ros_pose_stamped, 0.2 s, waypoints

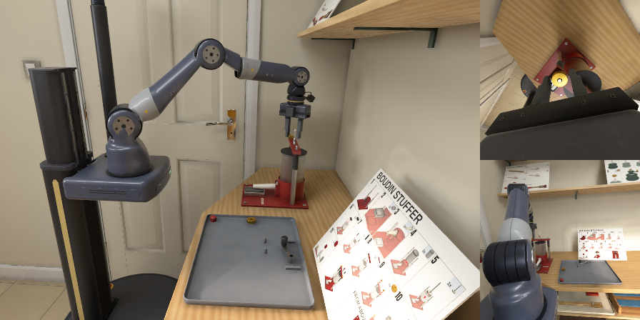R 650 189 238, 0 0 -100, 84 -55 0, 38. Base. Camera 507 -1006 546, -5 94 -33, 100 6 2
pose: {position: {x: 0.6500, y: 0.1893, z: 0.2376}, orientation: {x: -0.880, y: -0.475, z: 0.002, w: 0.001}}
gripper: {position: 0.0378}
base: {forward: 0.0000, left: 0.0000, turn_left: 0.000}

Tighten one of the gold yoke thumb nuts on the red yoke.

pose: {position: {x: 0.6494, y: 0.1893, z: 0.2369}, orientation: {x: -0.599, y: -0.801, z: -0.001, w: 0.000}}
gripper: {position: 0.0388}
base: {forward: -0.0002, left: 0.0000, turn_left: 0.000}
